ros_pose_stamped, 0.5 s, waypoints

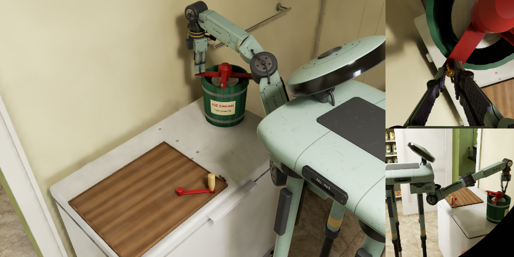R 843 -96 242, 0 0 -100, -97 23 0, 15. Base. Camera -339 749 1067, 65 -44 -62, -59 -81 -4
pose: {position: {x: 0.8428, y: -0.0956, z: 0.2420}, orientation: {x: -0.620, y: 0.784, z: -0.001, w: 0.001}}
gripper: {position: 0.0151}
base: {forward: 0.0000, left: 0.0000, turn_left: 0.000}

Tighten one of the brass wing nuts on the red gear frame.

pose: {position: {x: 0.8419, y: -0.0953, z: 0.2419}, orientation: {x: -0.940, y: 0.340, z: -0.001, w: 0.001}}
gripper: {position: 0.0498}
base: {forward: -0.0005, left: 0.0003, turn_left: 0.000}
